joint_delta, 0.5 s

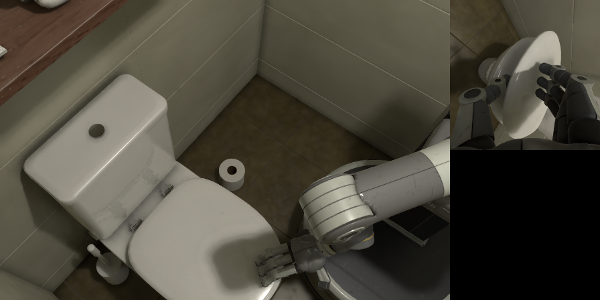R joints 31 77 -2 132 28 -94 38, 426 -239 509, 64 -41 -65, 47 -46 75, 50, tips 0 -38 176, 30 35 178, 0 35 178, -30 35 178. Torso joints 620. Camera 713 -197 1765, -36 -28 -89, -62 79 1

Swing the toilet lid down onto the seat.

R508554534519568391508499t500502500i500500500m500499500r500500500
